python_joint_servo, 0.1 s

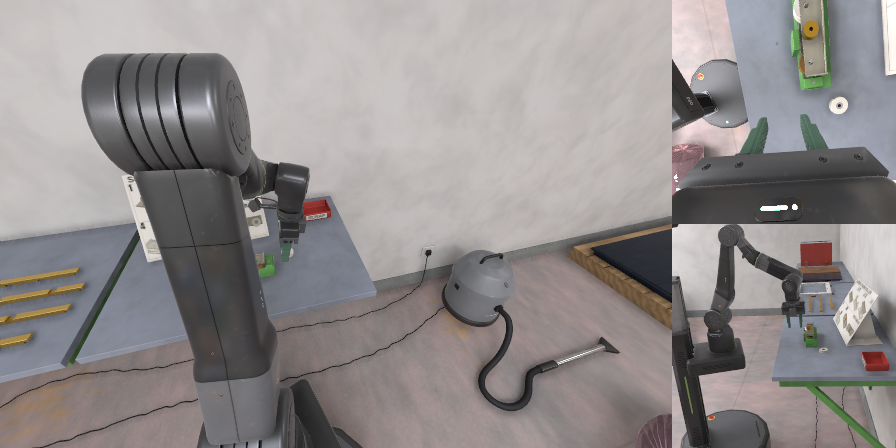R joints 27 24 92 14 65 77, 430 -210 1005, 9 19 -98, 94 -34 2, 46. Torso joints 447. Base. Camera -96 -48 1502, 67 -43 -60, -54 -84 0
arm.servo_j([0.478, 0.421, 1.602, 0.238, 1.136, 1.337])
arm.gripper.move(0.046)
torso.move(0.447)
base.move(0.000, 0.000, 0.000)

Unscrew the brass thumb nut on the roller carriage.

arm.servo_j([0.312, 0.444, 1.581, 0.140, 1.118, 1.687])
